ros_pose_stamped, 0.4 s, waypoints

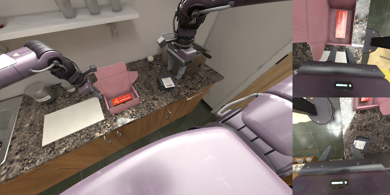R 385 -313 334, 0 0 -100, 100 -1 0, 62. L 552 55 184, 1 -29 -96, -100 0 -1, 30. Base. Camera 122 -34 630, 52 -27 -81, -45 -89 0
right_pose: {position: {x: 0.3847, y: -0.3132, z: 0.3339}, orientation: {x: -0.711, y: -0.703, z: -0.001, w: 0.001}}
right_gripper: {position: 0.0619}
left_pose: {position: {x: 0.5522, y: 0.0551, z: 0.1843}, orientation: {x: 0.699, y: -0.700, z: 0.107, w: 0.100}}
left_gripper: {position: 0.0300}
base: {forward: 0.0000, left: 0.0000, turn_left: 0.000}

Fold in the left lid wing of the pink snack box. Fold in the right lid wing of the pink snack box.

right_pose: {position: {x: 0.3836, y: -0.3127, z: 0.3344}, orientation: {x: -0.393, y: -0.919, z: 0.000, w: 0.002}}
right_gripper: {position: 0.0280}
left_pose: {position: {x: 0.5869, y: 0.1103, z: 0.2180}, orientation: {x: 0.698, y: -0.701, z: 0.106, w: 0.103}}
